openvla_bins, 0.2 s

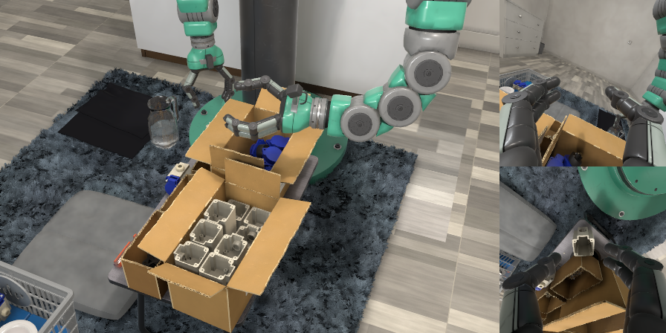R -101 -176 1456, 9 85 52, 93 -27 26, 63, tips 0 -41 145, 12 39 146, -12 39 146. L -25 -122 1087, -98 -13 17, 19 -88 44, 67, tips 0 43 145, 12 -41 147, -12 -41 146. Camera 1236, -2 -74 -68

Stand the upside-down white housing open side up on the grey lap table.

done
